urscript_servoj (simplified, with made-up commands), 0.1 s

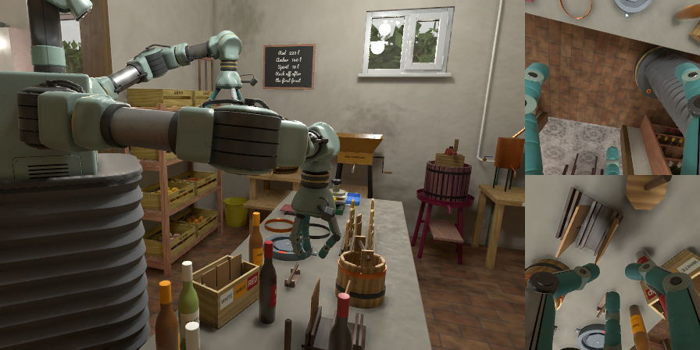R joints 87 50 -95 92 -123 99 56, 528 -313 205, 0 0 -100, -71 70 1, 34, tips 0 -25 146, 22 13 147, -22 13 147. L joints 122 39 -106 77 -111 125 -98, 540 285 474, 0 0 -100, 0 -100 0, 142, tips 0 82 147, 71 -41 147, -71 -41 147. Torso joints 411. Base. Camera 124 -932 536, 40 89 -22, 91 -41 2
right: servoj([1.5200, 0.8675, -1.6583, 1.5993, -2.1389, 1.7360, 0.9824])
right: rq_move(194)
right: set_thumb([0.000, -0.025, 0.146])
right: set_index([0.022, 0.013, 0.147])
right: set_middle([-0.022, 0.013, 0.147])
left: servoj([2.1360, 0.6798, -1.8491, 1.3393, -1.9383, 2.1855, -1.7030])
left: rq_move(0)
left: set_thumb([0.000, 0.082, 0.147])
left: set_index([0.071, -0.041, 0.147])
left: set_middle([-0.071, -0.041, 0.147])
set_torso([0.411])
set_base([0.000, 0.000, 0.0000])

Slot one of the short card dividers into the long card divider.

right: servoj([1.4311, 0.8532, -1.6585, 1.5198, -2.1474, 1.6336, 0.9315])
right: set_index([0.022, 0.012, 0.147])
left: servoj([2.1369, 0.6807, -1.8492, 1.3407, -1.9382, 2.1861, -1.7027])
